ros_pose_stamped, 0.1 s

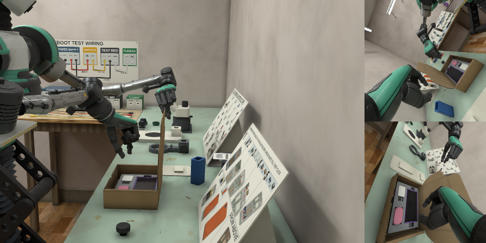R 408 -49 935, 27 -8 -96, 48 87 7, 10, tips 15 28 124, 16 64 125, 6 43 74, -10 40 66, -21 39 59. L 523 200 1004, 26 -52 -82, 31 84 -43, 8, tips 16 -30 123, 16 -62 124, 6 -44 73, -10 -40 65, -21 -39 59. Base. Camera 578 -1172 1285, 0 98 -22, 100 0 2
right_pose: {position: {x: 0.4084, y: -0.0486, z: 0.9349}, orientation: {x: 0.251, y: 0.958, z: -0.003, w: 0.140}}
right_gripper: {position: 0.0100}
right_thumb: {thumb_x: 0.0155, thumb_y: 0.0285, thumb_z: 0.1236}
right_index: {index_x: 0.0161, index_y: 0.0637, index_z: 0.1247}
right_middle: {middle_x: 0.0061, middle_y: 0.0432, middle_z: 0.0737}
right_ring: {ring_x: -0.0101, ring_y: 0.0403, ring_z: 0.0659}
right_little: {little_x: -0.0213, little_y: 0.0393, little_z: 0.0590}
left_pose: {position: {x: 0.5227, y: 0.1999, z: 1.0044}, orientation: {x: 0.121, y: 0.946, z: -0.251, w: 0.168}}
left_gripper: {position: 0.0084}
left_thumb: {thumb_x: 0.0156, thumb_y: -0.0296, thumb_z: 0.1234}
left_index: {index_x: 0.0161, index_y: -0.0624, index_z: 0.1244}
left_middle: {middle_x: 0.0062, middle_y: -0.0437, middle_z: 0.0734}
left_ring: {ring_x: -0.0098, ring_y: -0.0400, ring_z: 0.0651}
left_little: {little_x: -0.0215, little_y: -0.0389, little_z: 0.0586}
base: {forward: 0.0000, left: 0.0000, turn_left: 0.000}

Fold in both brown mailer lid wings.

right_pose: {position: {x: 0.4123, y: -0.0674, z: 0.9388}, orientation: {x: 0.171, y: 0.972, z: 0.009, w: 0.161}}
right_gripper: {position: 0.0135}
right_thumb: {thumb_x: 0.0152, thumb_y: 0.0266, thumb_z: 0.1242}
right_index: {index_x: 0.0145, index_y: 0.0673, index_z: 0.1257}
right_middle: {middle_x: 0.0061, middle_y: 0.0432, middle_z: 0.0747}
right_ring: {ring_x: -0.0100, ring_y: 0.0402, ring_z: 0.0655}
right_little: {little_x: -0.0211, little_y: 0.0388, little_z: 0.0603}
left_pose: {position: {x: 0.5212, y: 0.1907, z: 1.0070}, orientation: {x: 0.200, y: 0.934, z: -0.234, w: 0.181}}
left_gripper: {position: 0.0140}
left_thumb: {thumb_x: 0.0145, thumb_y: -0.0262, thumb_z: 0.1243}
left_index: {index_x: 0.0150, index_y: -0.0674, index_z: 0.1250}
left_middle: {middle_x: 0.0062, middle_y: -0.0437, middle_z: 0.0741}
left_ring: {ring_x: -0.0099, ring_y: -0.0403, ring_z: 0.0658}
left_little: {little_x: -0.0211, little_y: -0.0390, little_z: 0.0593}
